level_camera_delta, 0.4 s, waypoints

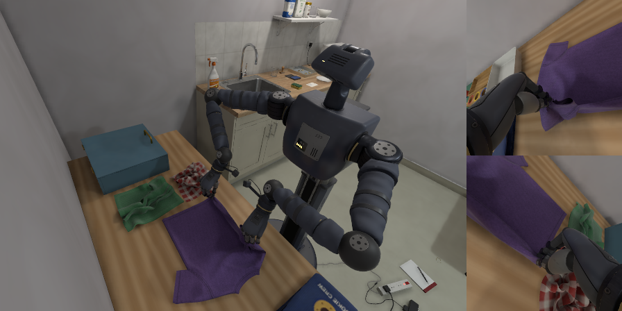R -34 834 729, 11 99 9, -75 14 -65, 0, tips 17 38 125, 22 52 126, 5 50 126, -13 47 122, -28 49 109. L 126 771 477, 3 100 4, 61 -5 79, 0, tips 14 -48 124, 23 -53 127, 3 -48 125, -13 -47 122, -27 -49 109. Base. Camera 1690, 5 62 78, 100 -9 0

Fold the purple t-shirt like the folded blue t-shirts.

R495508495t505545473i496472486m499487492r500500500l500501500 L474519482500500500500t509459474i494530485m502511494r500500500l500499500 B500500500
